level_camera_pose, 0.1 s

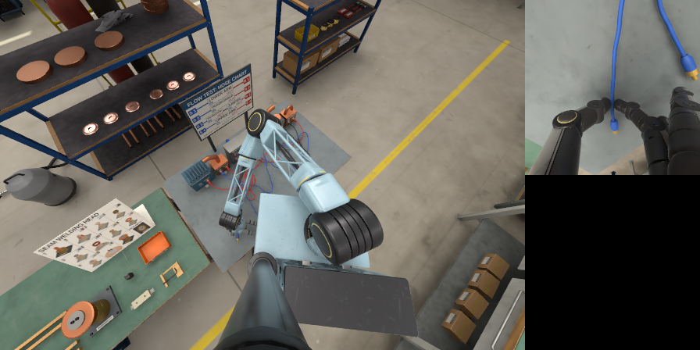R -154 1135 121, 0 100 0, 99 0 -14, 2, tips 0 -14 177, 30 106 172, 0 12 179, -30 95 176. Base. Head 5 68. Camera 1174, 0 92 38, 100 0 0
R461784280500600500599500486002t500500500i500500500m500500500r500500500 B500500500 E500500

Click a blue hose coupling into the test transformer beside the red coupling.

R460784279500600500599500484000t500524488i500502499m500466481 E499500
